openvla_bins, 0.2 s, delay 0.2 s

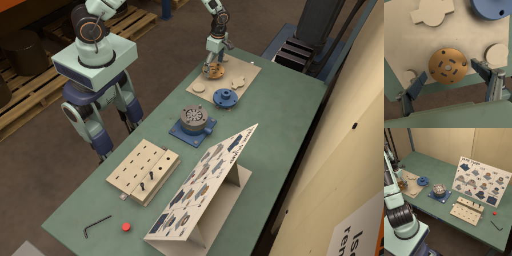R 107 -296 1382, -4 62 78, -53 65 -55, 125. Base. Camera 924, 4 -62 -78

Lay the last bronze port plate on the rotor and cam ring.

128 128 128 128 128 128 231 128 128 128
